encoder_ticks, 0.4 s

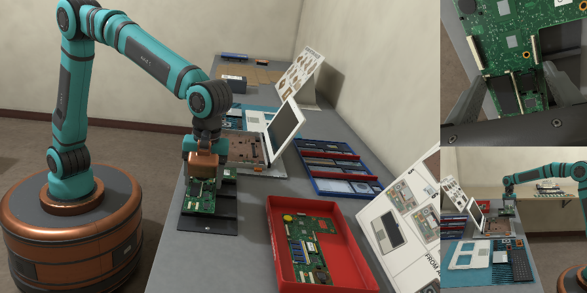R joints -31 14 92 0 74 53, 687 383 36, 0 0 -100, 36 93 0, 71. Camera 1367 155 478, -84 33 -43, 32 94 9
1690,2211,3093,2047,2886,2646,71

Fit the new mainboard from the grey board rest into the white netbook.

1605,2167,3135,2048,2889,2729,65
